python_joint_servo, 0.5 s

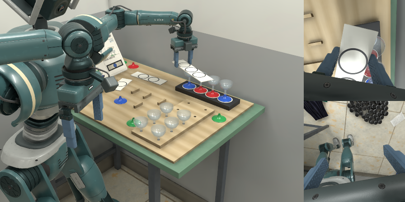R joints -10 126 36 122 -49 88 -134, 319 -267 357, 0 0 -100, 0 -100 0, 110. L joints 100 103 -99 91 -94 93 -56, 286 620 164, -3 3 -100, 71 71 0, 57. Torso joints 443. Base. Camera 719 -872 807, -32 82 -48, 93 36 -1
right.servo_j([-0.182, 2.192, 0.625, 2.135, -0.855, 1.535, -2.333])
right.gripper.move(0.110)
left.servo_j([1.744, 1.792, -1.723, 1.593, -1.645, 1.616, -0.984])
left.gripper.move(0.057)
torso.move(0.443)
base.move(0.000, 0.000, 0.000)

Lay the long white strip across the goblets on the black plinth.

left.servo_j([1.683, 1.610, -1.748, 1.330, -1.610, 1.554, -0.659])
left.gripper.move(0.046)
